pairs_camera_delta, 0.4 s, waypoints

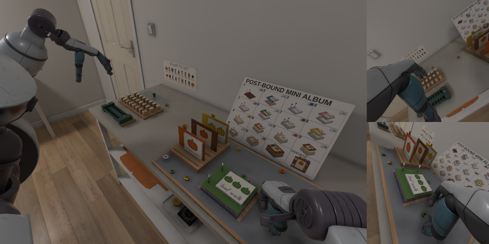R 245 277 527, 2 83 56, 11 -56 82, 14, tips 24 34 133, 26 83 135, 9 54 93. L -415 -220 842, 3 83 55, -76 38 -53, 119, tips 21 14 152, 30 -130 154, 6 -130 154. Base. Camera 1353, -3 -83 -55

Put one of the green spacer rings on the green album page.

R: position x=+0 y=+7 z=+1 rotation rx=+1.5 ry=-1.2 rz=-2.1 thumb thumb_x=+0 thumb_y=+0 thumb_z=+0 index index_x=+0 index_y=-1 index_z=+0 middle middle_x=+0 middle_y=+0 middle_z=-1 | L: position x=+0 y=+0 z=+0 rotation rx=+0.0 ry=+0.0 rz=+0.1 | base forward=+0 left=+0 turn_left=+0.0
